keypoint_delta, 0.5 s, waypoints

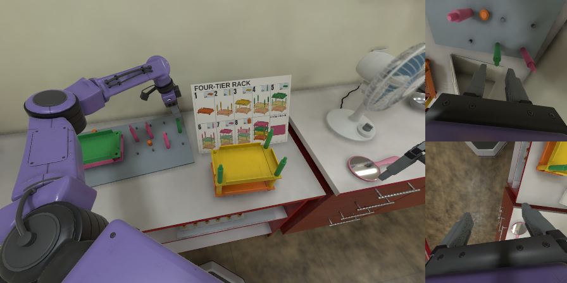R 366 319 132, 0 100 0, -49 0 87, 94. L -157 549 613, 17 98 5, -26 0 96, 38. Base. Head 27 51. Camera 691, 0 78 63, 100 0 0

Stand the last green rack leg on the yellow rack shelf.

R500500500 L498577500501500499500499498 B500500500
